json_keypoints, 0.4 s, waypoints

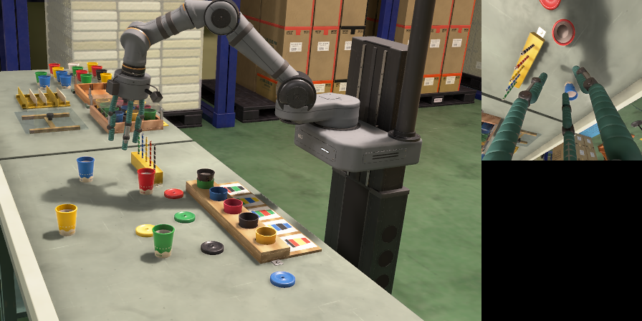R 635 -214 141, 10 -10 -99, 21 97 -8, 64. Base. Camera 1111 1427 706, -44 -83 -34, -89 44 6
{"arm": {"points": [622.0, -202.3, 260.0, 625.6, -255.0, 144.4, 643.5, -173.6, 138.1]}, "base": [0.0, 0.0, 0.000]}

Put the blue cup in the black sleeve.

{"arm": {"points": [689.9, -255.5, 237.9, 702.5, -312.3, 125.0, 716.3, -230.4, 116.2]}, "base": [0.0, 0.2, 0.000]}
